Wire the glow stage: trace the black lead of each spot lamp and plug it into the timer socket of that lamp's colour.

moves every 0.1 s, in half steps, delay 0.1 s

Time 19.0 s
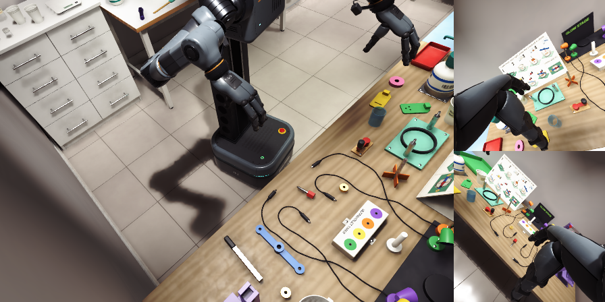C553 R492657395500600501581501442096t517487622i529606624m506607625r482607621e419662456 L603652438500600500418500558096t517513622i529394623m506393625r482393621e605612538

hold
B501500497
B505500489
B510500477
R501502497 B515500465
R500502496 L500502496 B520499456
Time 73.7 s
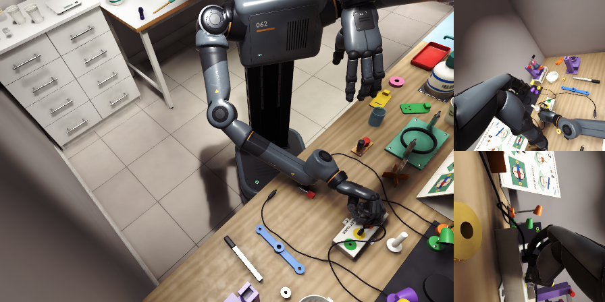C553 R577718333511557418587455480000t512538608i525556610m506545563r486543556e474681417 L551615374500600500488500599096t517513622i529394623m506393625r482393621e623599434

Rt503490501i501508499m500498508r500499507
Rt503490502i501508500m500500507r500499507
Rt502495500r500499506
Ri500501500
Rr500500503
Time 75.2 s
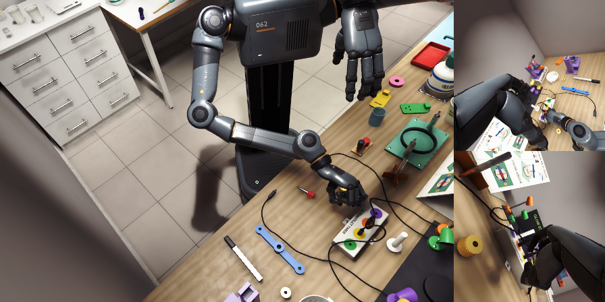C553 R560715345504578438576458451010t518528608i526565609m506544575r487540567e456681419 L551615374500600500488500599096t517513622i529394623m506393625r482393621e623599434

R401504511536520490500e427478514
R400504512537518492500
R401502513537516492500
R402500515536516490500
R406500519533514489500
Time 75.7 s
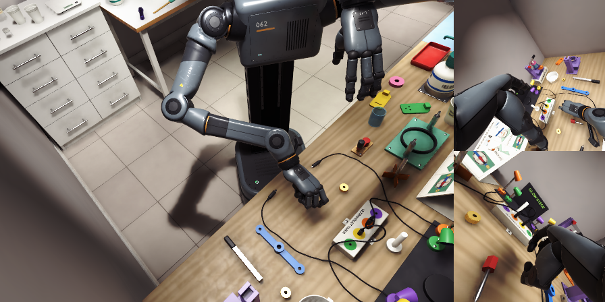C553 R534717350503594467562473427010t518528608i526565609m506544575r487540567e436674424 L551615374500600500488500599096t517513622i529394623m506393625r482393621e623599434

R413500522533512489500
R420502523534510486500e440448525
R431504521533508485500
R443506518531508486500
R460508515531508486500
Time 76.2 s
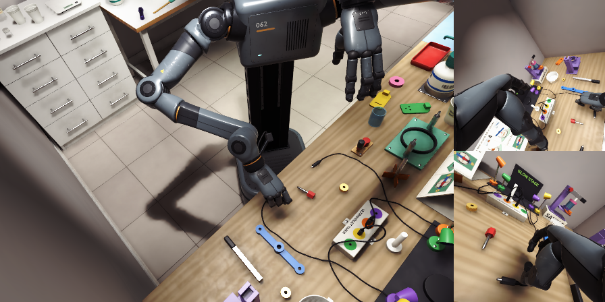C553 R511717357513599497552491415010t518528608i526565609m506544575r487540567e418662432 L551615374500600500488500599096t517513622i529394623m506393625r482393621e623600434

R474510511530508484500
R487508506527508483500
R495508503521506485500
R498506501514504489500
R498502501509504495500
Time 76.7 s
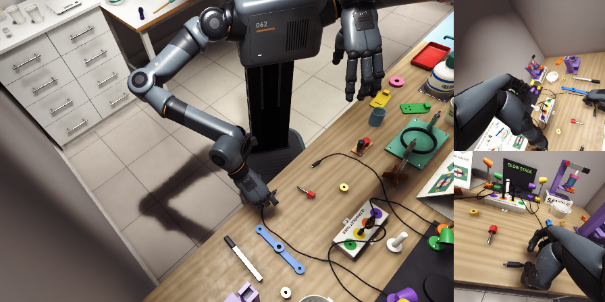C553 R505719361528594521546506411010t518528608i526565609m506544575r487540567e415657433 L551615374500600500488500599096t517513622i529394623m506393625r482393621e623600434

hold
R500500500
hold
hold
R506514506502500499500
R514528512
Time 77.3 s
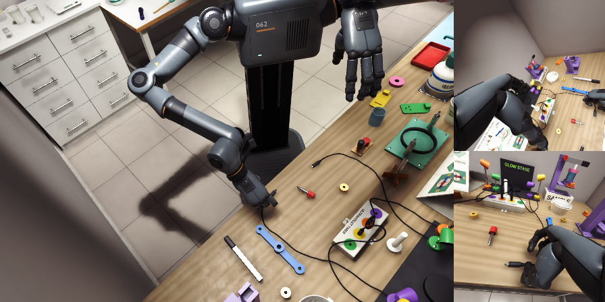C553 R505720361531592524544509411010t518528608i526565609m506544575r487540567e415657433 L551615374500600500488500599096t517513622i529394623m506393625r482393621e623600434

R515534514
R514534512
R512532509
R509528506
R502522503
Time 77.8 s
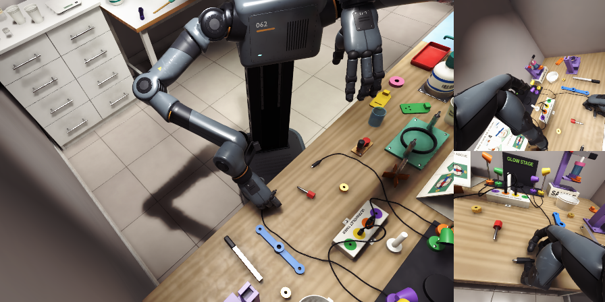C553 R509728364531592525544509411010t518528608i526565609m506544575r487540567e417662433 L551615374500600500488500599096t517513622i529394623m506393625r482393621e623600434

R501516502
R500508500
Rt499500500
hold
Rt499500501i500500501
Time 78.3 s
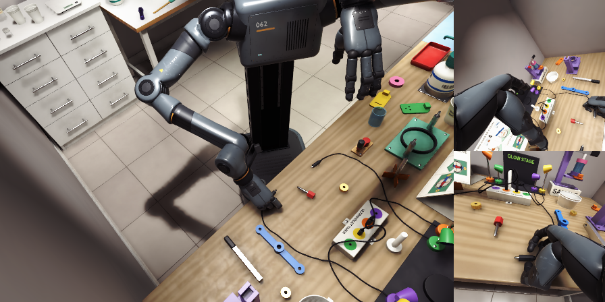C553 R509731364531592524544509411010t518528607i526565608m506544575r487540567e418664434 L551615375500600500488500599096t517513622i529394623m506393625r482393621e623599434

Rt499502501i500498501
Rt499504501i499496501
Ri500495500
R498504501t500503500i500495500
Ri500495500
R500504500t500502500i500495500
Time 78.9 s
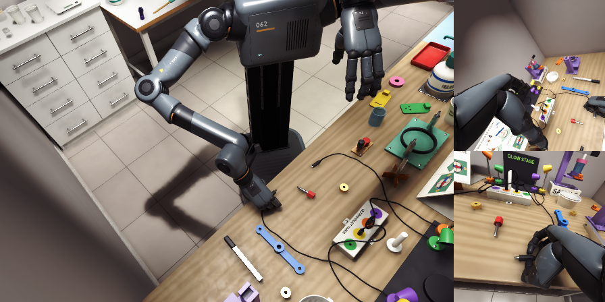C553 R509731365531592524544509411004t518531607i525559609m506544575r487540567e418664434 L551615375500600500488500599096t517513622i529394623m506393625r482393621e623600434

R500502500t499502500i499495500
Rt499500500i500499499
Rt500502499i500497498m500500498r500500498
Rt501505498i500495496m500500497r500500497
Rt501508498i500492496m500500497r500500497
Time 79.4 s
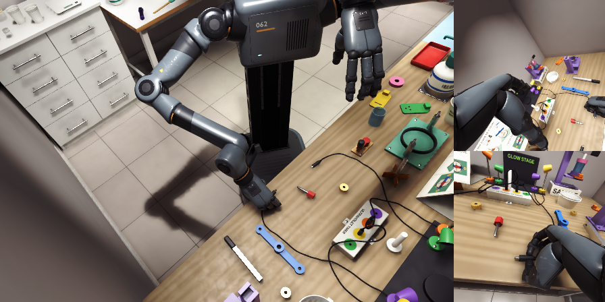C553 R509731365531592525544509411001t518532607i525556608m506544574r487540566e418664434 L551615374500600500488500599096t517513622i529394623m506393625r482393621e623600434

R500504500m500500497r500500497
Rm500500497r500500497
R500504500m500500497r500500497
Rm500500497r500500497
Rm500500497r500500497
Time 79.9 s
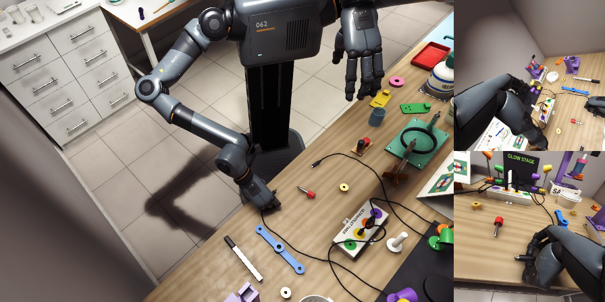C553 R509731365531592525544509411000t518532607i525554608m506544569r487540561e418664434 L551615375500600500488500599096t517513622i529394623m506393625r482393621e623599434

hold
Rm500500497r500501498
hold
R500500500t501509497i499493496m500501498r500501499
R500494500t501510496i499491495m500501498r500501499
R500488500r500501499
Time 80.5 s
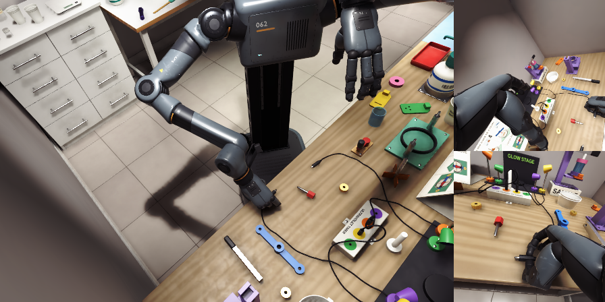C553 R509731365531592525544509411000t517533607i525554608m506544565r487541557e418664434 L551615375500600500488500599096t517513622i529394623m506393625r482393621e623600434

R500480500t502507497i500494496r500501499
R498478501t502504498i500496498
R500484500
R502490499
hold
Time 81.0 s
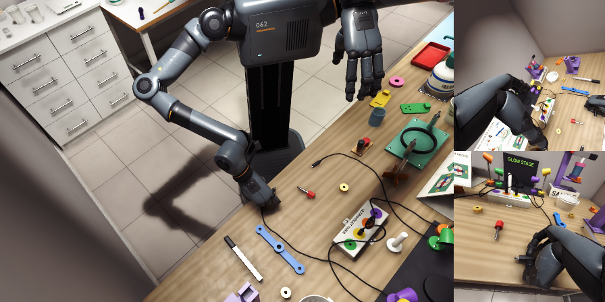C553 R509727365531592525544509411001t517532607i525554608m506545563r486543556e417662434 L551615374500600500488500599096t517513622i529394623m506393625r482393621e623599434

hold
hold
R500488500
R503474498498498501500
R513464494494496501500
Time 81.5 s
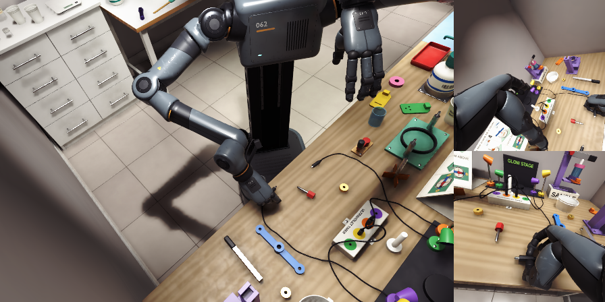C553 R509725364531592525544509411001t517532607i525554608m506545563r486543556e417662433 L551615374500600500488500599096t517513622i529394623m506393625r482393621e623600434

R525460487487496501500
R541464480476492503500
R552470473465486505500
R563478469459484506500
R573484465456482505500t501505498
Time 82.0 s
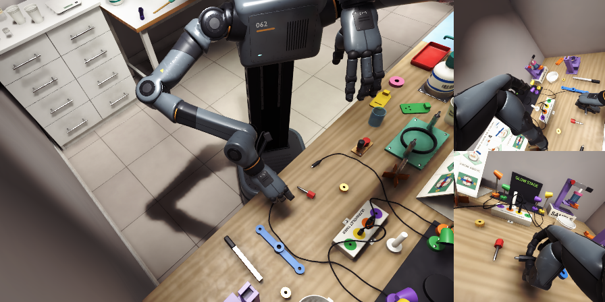C553 R517716359528596510550494414001t517532607i525554608m506545563r486543556e420663430 L551615374500600500488500599096t517513622i529394623m506393625r482393621e623600434

R583486464458482504500t501506498i499495497
R589488462459482506500t502507497i500494496
R594488466461482505500t502509497i500493496
R596486470461482505500t502510496i499492495e571528471
R599484475462480507500i499491495e574520472
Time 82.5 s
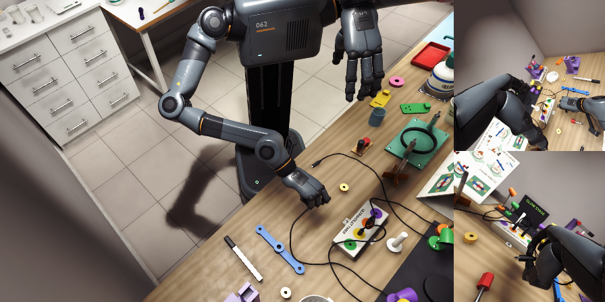C553 R543712347523594474566465434000t517533607i525554608m506545563r486543556e436674423 L551615374500600500488500599096t517513622i529394623m506393625r482393621e623599434

R599482478465480507500e576516475
R596480484465480507500
R593480488466480509500
R588482491468480510500
R580484494470482511500
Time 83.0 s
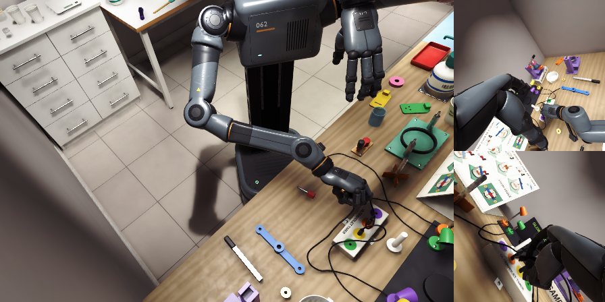C553 R567707342523584451579455459000t517533607i525554608m506545563r486543556e457677416 L551615374500600500488500599096t517513622i529394623m506393625r482393621e623600434

R571490497471482513500
R562496498471482513500
R545504496471484513500
R531514497472486515500
R518518499473486514500
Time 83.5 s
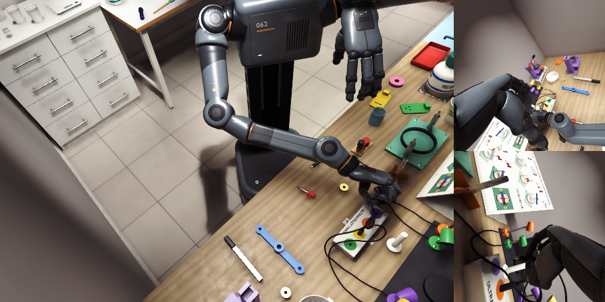C553 R586705339523569432590458488000t517533607i525554608m506545563r486543556e472677413 L551615374500600500488500599096t517513622i529394623m506393625r482393621e623600434

R511520498475486513500t502507497i499494496
R503518498481490511500t502504498i500496498
R502516499488494507500
hold
hold
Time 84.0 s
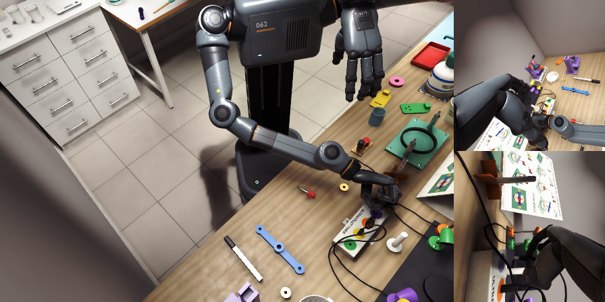C553 R588709339523559422594467503001t518532607i525554609m506545563r486543556e477680416 L551615374500600500488500599096t517513622i529394623m506393625r482393621e623600434

hold
R500500500
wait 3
R493508500
R486518499
R486520499
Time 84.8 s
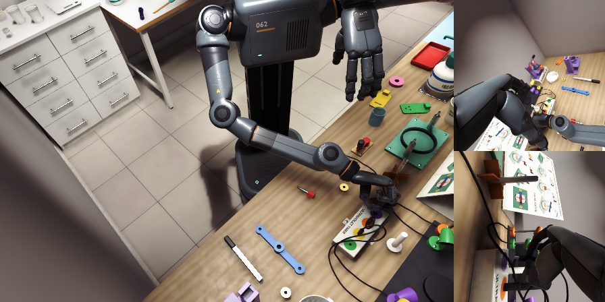C553 R587711339523559422594467503001t518532607i525554609m506545563r486543556e477680416 L551615374500600500488500599096t517513622i529394623m506393625r482393621e623600434

R494518501
R498514501
R499510503498500501500
R499506503
R499506503
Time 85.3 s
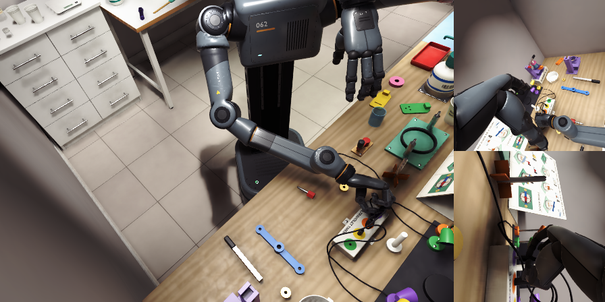C553 R586715339523558422594467503001t518532607i525554609m506545563r486543556e477684419 L551615374500600500488500599096t517513622i529394623m506393625r482393621e623600434

R499506505
R499506510t501505498
R500506512t502506498i500494497
R499506510t502507497i499493496
R499506505t502509497i499492496
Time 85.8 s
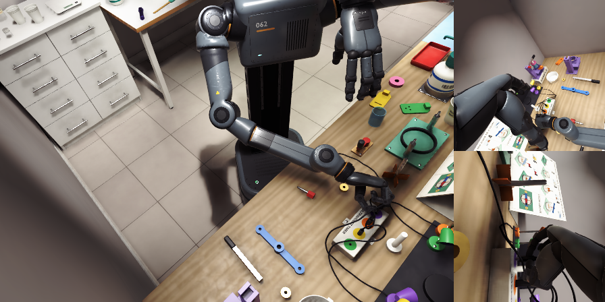C553 R586715341523558422594467504001t516532607i525554609m506545563r486543556e476685420 L551615374500600500488500599096t517513622i529394623m506393625r482393621e623600434

R499506503t502511496i499491495
Rt503512495i499490494
Ri499489493
hold
hold
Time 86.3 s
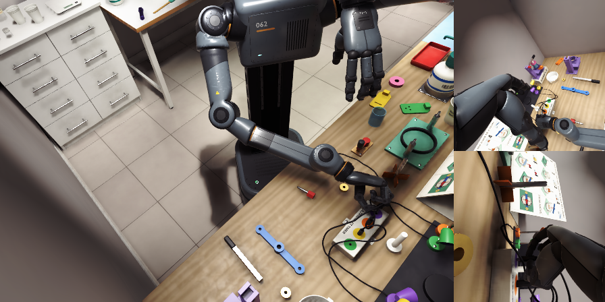C553 R586715341523558422594467504000t515533607i525555609m506545563r486543556e476685421 L551615374500600500488500599096t517513622i529394623m506393625r482393621e623600434

hold
hold
hold
hold
hold
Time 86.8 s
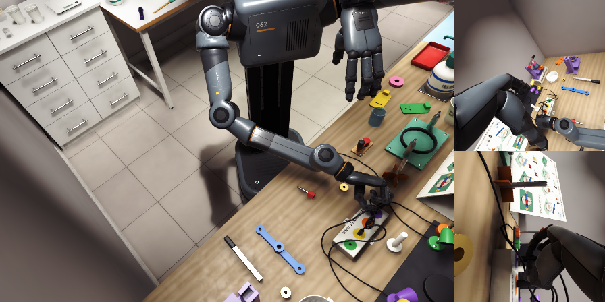C553 R586715341523558422594467503000t515533607i525555609m506545563r486543556e476685421 L551615374500600500488500599096t517513622i529394623m506393625r482393621e623600434

hold
hold
hold
hold
R500500500
R500498500
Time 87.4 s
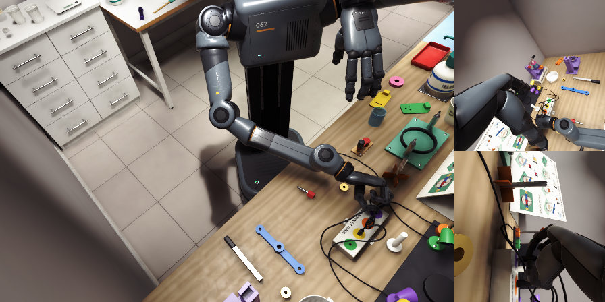C553 R586715341523558422594467503000t515533607i525555609m506545563r486543556e476685421 L551615374500600500488500599096t517513622i529394623m506393625r482393621e623600434

R500494500t503510496i499490495
Rt503506498i500494497
R500496500t503505498
hold
hold
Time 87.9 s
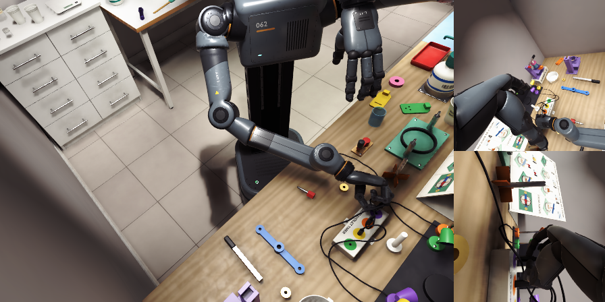C553 R586714341523558422594467503000t516533608i525554609m506545563r486543556e475685420 L551615374500600500488500599096t517513622i529394623m506393625r482393621e623600434

Ri500495497
hold
hold
R501498495
R503498489
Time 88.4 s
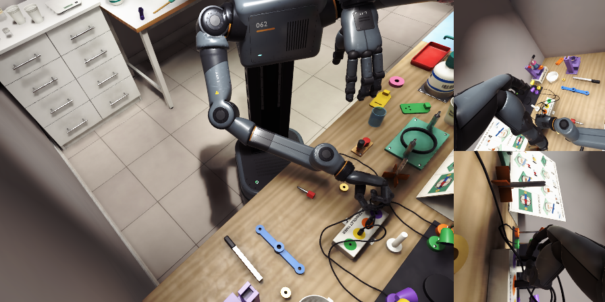C553 R586714341523558422594467503000t516533608i525554609m506545563r486543556e475684420 L551615374500600500488500599096t517513622i529394623m506393625r482393621e623600434

R503498489
R502500492
R501504495
R501506497
R501508502
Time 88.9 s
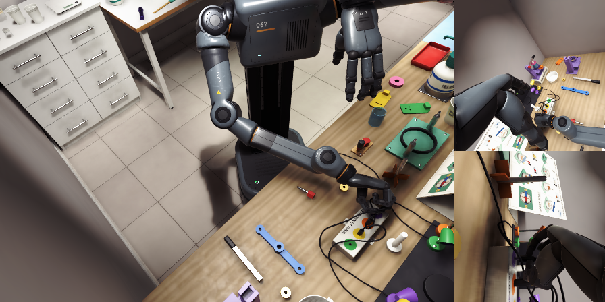C553 R586715339523558422594467503000t516533608i525554609m506545563r486543556e477684419 L551615374500600500488500599096t517513622i529394623m506393625r482393621e623600434

R499508503
R498506504
R499504505
Rt502507497i500494496
R499504503t502508497i500493496
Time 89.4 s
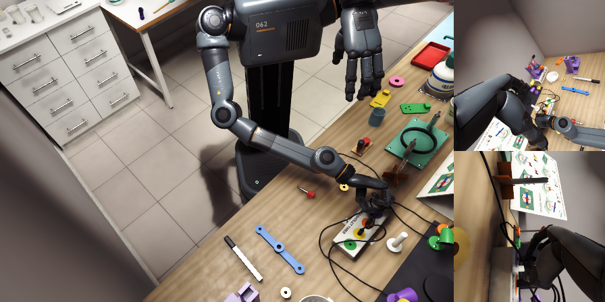C553 R586716340523558422594467503000t516533608i525554609m506545563r486543556e477685421 L551615374500600500488500599096t517513622i529394623m506393625r482393621e623600434

R499504503t502509496i499492495
Rt503510496i499490495
Rt503511495i499489494
Rt504512495i499489493
hold
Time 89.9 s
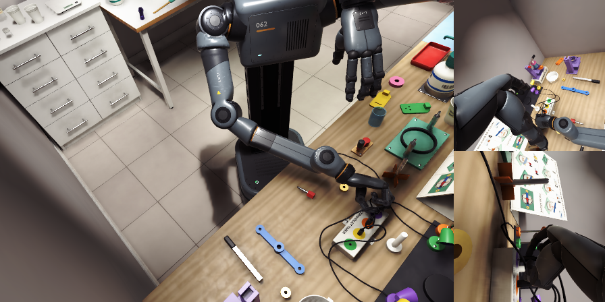C553 R586716340523558422594467503000t515533608i525554609m506545563r486543556e477685421 L551615374500600500488500599096t517513622i529394623m506393625r482393621e623600434

hold
R497504499502500492500t505518491i499483488m500500501r500500501
R495506499502500485500t506525486i498478483
R493510500503500486500t506525485i498477482
R492514498503500489500t507525485
R493516497502500492500i498476481m500500499r500500499
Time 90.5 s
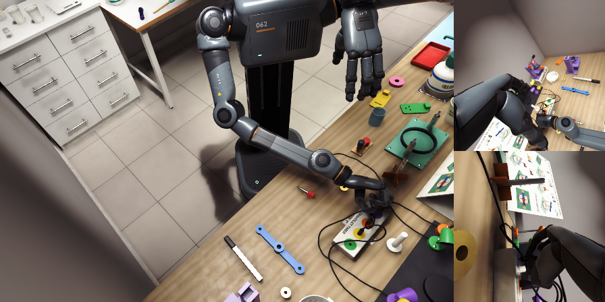C553 R586717340528557423591460503000t513536607i525554610m506545564r486543557e479690426 L551615374500600500488500599096t517513622i529394623m506393625r482393621e623600434

R491520496503502493500
R491524496502502496500
R491526496
R491526496
R490528495
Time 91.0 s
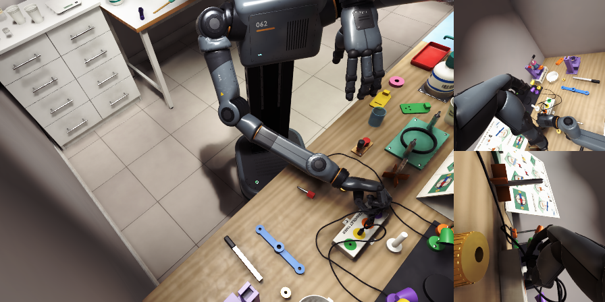C553 R586718340532556424589454503000t512537607i525555610m506545563r486543556e483694432 L551615375500600500488500599096t517513622i529394623m506393625r482393621e623600434

hold
hold
hold
R493516492t509519489i498478483
R496506493t509515492i499481487
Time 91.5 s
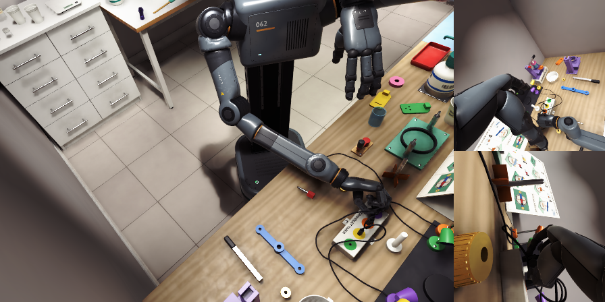C553 R586719340532556423589454503000t511538606i525555610m506545563r486543556e484694432 L551615375500600500488500599096t517513622i529394623m506393625r482393621e623600434

R499498494t509513494i499483489
R499494494t508511495i499485491
Rt507511495i499486492
R498496497t506510495i499487492
Rt506510495
Ri499488493
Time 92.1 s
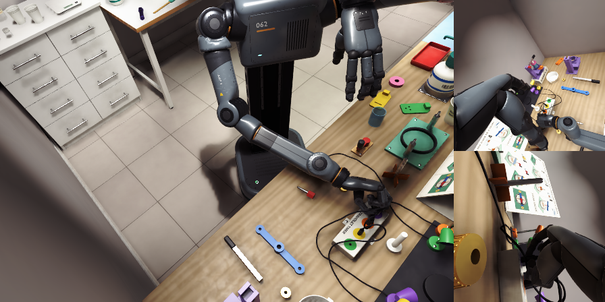C553 R586718340531557424589455502000t513536608i525554610m506545563r486543556e482693430 L551615374500600500488500599096t517513622i529394623m506393625r482393621e623600434

Rt506510495
Ri499489493
Lm500512501r501507501
Lm500543489r503532498
Li500501500m500558465r505560475
Lm500542456r504555450
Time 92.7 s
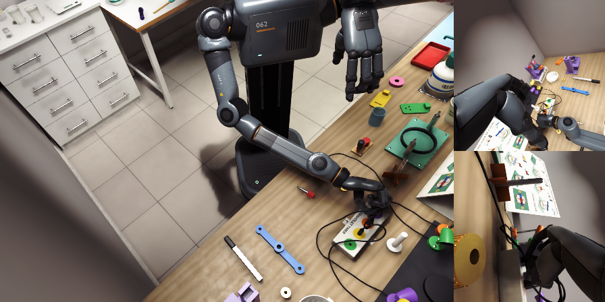C553 R586718340531557424589455502000t513535608i525554610m506545563r486543556e482693430 L551615374500600500488500599086t517513622i529394624m506425619r484417621e623600434

Lm500518467r502529455
hold
Lm500502493r500501493
Lr500500495
Rt505509496i499490494m500500501r500500501 Lt500495501i499510501r500499496
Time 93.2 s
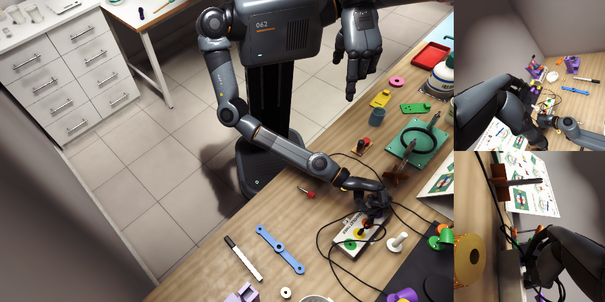C553 R586718340531557424589455502000t513535608i525554610m506545563r486543556e482693430 L551615374500600500488500599071t517513622i529395624m506456578r487460571e623600434

Rt505503498i500498497m500499505r500499504 Lt500490502i499515501r500499497
Rt505495500i501507498m500499508r500499505 Lt500489501i499515496
Rt504493500i501511499m500501507r500497507 Lt500489499i499513489
Rt503493500i501510500m500500506r500498507 Lt500489494i499513486
Rm500500504 Lt500487487i499511490
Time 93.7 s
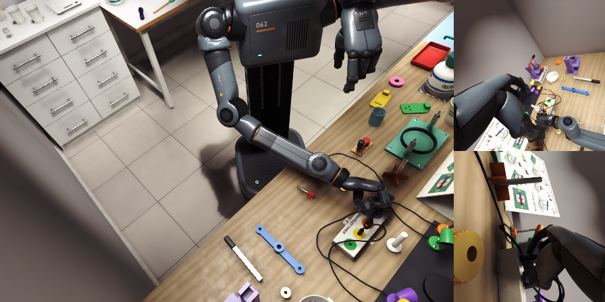C553 R586718340531557424589455502005t517531608i525560609m506544570r487541562e482693430 L551615374500600500488500599048t517500623i527415619m506456575r487460567e623600434

Rt500498500i500501500m500500502 Lt500488486i499510495
Rm500500502 Lt500490490i499509498
Lt500490495
Lt500490499i499505500
Lt500498500i500502500
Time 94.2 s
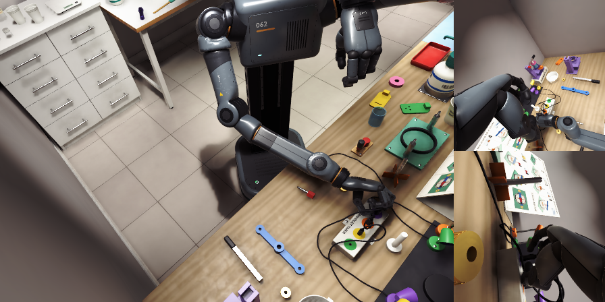C553 R586718340531557424589455502011t517527607i526565609m506544575r487540567e482693430 L551615374500600500488500599019t517480608i526432609m506456575r487460567e623600434

Rm500500501 Lt501493498i500508496m500500497r500500498
Lt500501500i500501500m500500499r500501500
Lt500498500m500500501r500500501
Rm500500501 Lt500499500i500501501m500500501r500500501
Lt501490497i499510496m500500498r500499498
R501500502 Lt500499500i500499500m500500501r500500499
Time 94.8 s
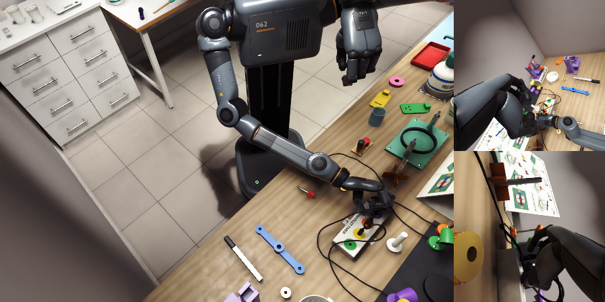C553 R586717340531557424589455502011t517527607i526565609m506544575r487540567e482693430 L551615374500600500488500599012t518474607i526436609m506456575r487460567e623600434

R500498507 Lt499501501m500500501r500500501
R496490516
R492482529 Li500498501r500500501
R489470539m500500499e450492486
R487454545t500501500e438482475
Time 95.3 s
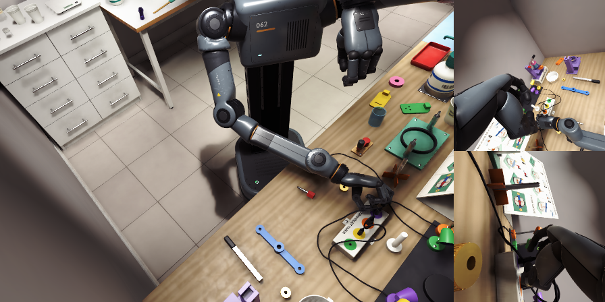C553 R585715343531557424589455502011t517527607i526565609m506544576r487540567e477693430 L551615374500600500488500599010t517472607i526435609m506456575r487460567e623600434

R481438542e432468464 L500500500499498498500
R471424534 L500500500499492494500
R461414517 L499502503499484487500
R450416495 L497508507498474478500e464466494
R441424475 L497518511500466472500e453450500
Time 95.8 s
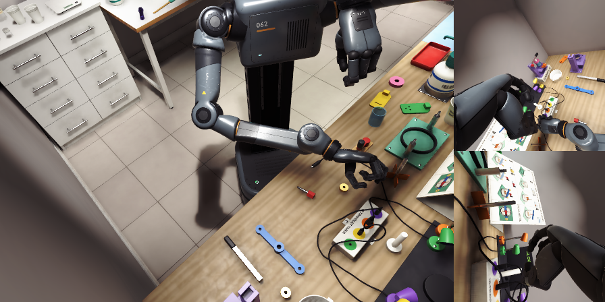C553 R578697353530557424589455502010t517528607i526565609m506544575r487540567e459683420 L551616375505600500482501598010t517473607i526435609m506456575r487460567e621598433

R434434460 L499530514500462469500e447446502
R428446450 L504542519501460471500e444452501
R425458442 L506554522502462473500e446460500
R424470441 L506566525503464475500e445468498
R422476437 L507574526505464478500e442472497
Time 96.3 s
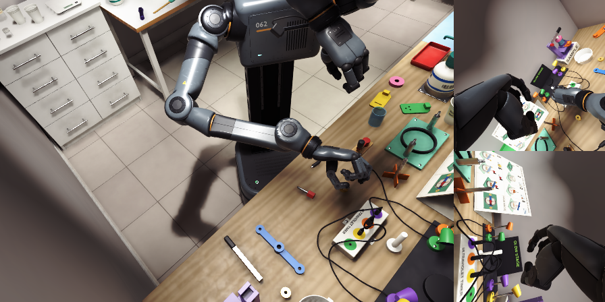C553 R559681342531557424589455502010t517528607i526565609m506544575r487540567e443667414 L552625379530595507451509586010t517473607i526435609m506456575r487460567e607585433

R421484435 L505580527506466482500e442478497
R421490435 L506586529505470485500e444482496
R421496435 L509592530505472490500e446488495
R421500435 L509598530503474493500e448494494
R421504435 L508600528501478497500e461512482
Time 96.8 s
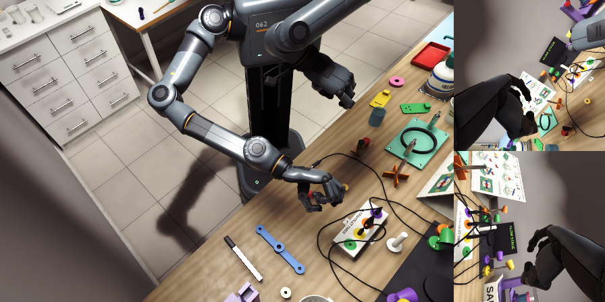C553 R538677324531557424589454502010t517528607i526565609m506544575r487540567e433657415 L555648388541589522428516568010t517473607i526435609m506456575r487460567e592579432

R420506434 L507602526501480502500e481532469
R425508438 L507604524500482507500e495542465
R434510444 L508604521497486511500
R448508457 L506602522494488513500
R465506472 L505600520490490515500
